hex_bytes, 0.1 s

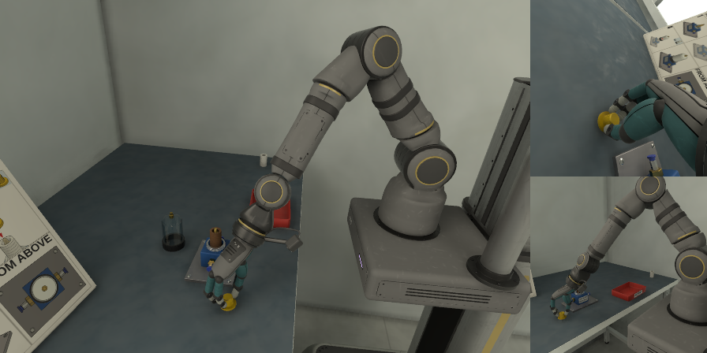R -44 499 467, 0 100 0, -78 0 -62, 16, tips 11 25 104, 20 54 106, 3 53 105. Base. Camera 1371, 2 46 89, 100 -5 0

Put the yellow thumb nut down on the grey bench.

7F781675B785804834B1580C83C8017F47BC8018007C0801800800800
